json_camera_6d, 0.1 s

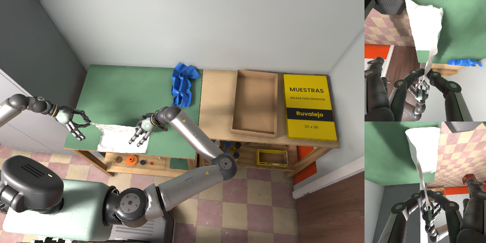R -220 28 1236, -65 23 72, -13 90 -41, 0, tips 0 -5 146, 23 88 140, 0 10 148, -23 88 140. L -489 5 1268, 75 35 56, 12 -90 41, 0, tips 0 8 146, 23 -88 140, 0 -7 149, -23 -89 140. Base. Camera 2150, -6 -43 -90
{"right": {"position": [-0.220, 0.028, 1.236], "rotation": [0.746, 0.362, 0.559, -0.130, 0.903, -0.410], "gripper": 0.000, "thumb": [0.000, -0.005, 0.146], "index": [0.023, 0.088, 0.140], "middle": [0.000, 0.010, 0.148], "ring": [-0.023, 0.088, 0.140]}, "left": {"position": [-0.489, 0.005, 1.268], "rotation": [-0.654, 0.235, 0.719, 0.123, -0.905, 0.408], "gripper": 0.000, "thumb": [0.000, 0.008, 0.146], "index": [0.023, -0.088, 0.140], "middle": [0.000, -0.007, 0.149], "ring": [-0.023, -0.089, 0.140]}, "base": [0.000, 0.000, 0.000]}

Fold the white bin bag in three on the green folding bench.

{"right": {"position": [-0.220, 0.028, 1.236], "rotation": [0.746, 0.362, 0.559, -0.130, 0.903, -0.410], "gripper": 0.001, "thumb": [0.000, 0.002, 0.143], "index": [0.023, 0.088, 0.140], "middle": [0.000, -0.001, 0.143], "ring": [-0.023, 0.088, 0.140]}, "left": {"position": [-0.489, 0.005, 1.268], "rotation": [-0.654, 0.235, 0.719, 0.123, -0.905, 0.408], "gripper": 0.000, "thumb": [0.000, 0.002, 0.144], "index": [0.023, -0.087, 0.140], "middle": [0.000, 0.005, 0.144], "ring": [-0.023, -0.088, 0.140]}, "base": [0.000, 0.000, 0.000]}
